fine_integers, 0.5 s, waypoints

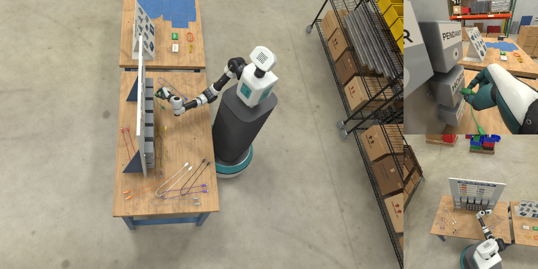R 498 -448 170, 42 -54 -73, -55 -79 27, 1, tips 16 36 124, 16 59 125, 7 46 63, -10 43 56, -22 42 51. Base. Camera 1163 603 1968, -36 -29 -88, -79 61 12
49829,-44820,16980,24785,-6468,8085,148,1566,3579,12351,1576,5901,12522,681,4552,6279,-998,4341,5616,-2226,4217,5093,0,0,0

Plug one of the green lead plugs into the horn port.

49724,-44736,17069,24802,-6478,8063,687,1558,3133,12377,1563,6310,12545,675,4503,6313,-1029,4263,5689,-2195,4226,5097,-31,16,-3
